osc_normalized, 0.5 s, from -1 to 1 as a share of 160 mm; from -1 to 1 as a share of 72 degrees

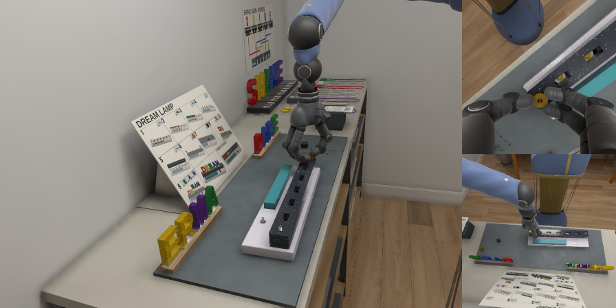R 565 -166 936, -1 0 -100, 67 74 0, 14, tips 0 -19 158, 15 18 160, -15 17 160. Base. Camera 373 836 1392, 37 -84 -39, -92 -37 -9

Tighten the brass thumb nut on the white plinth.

[-0.003, 0.005, -0.001, -0.001, 0.000, -0.263, 0.74, 0.000, -0.087, 0.035, 0.000, 0.095, 0.042, 0.000, 0.076, 0.026, 0.000, 0.000, 0.000]
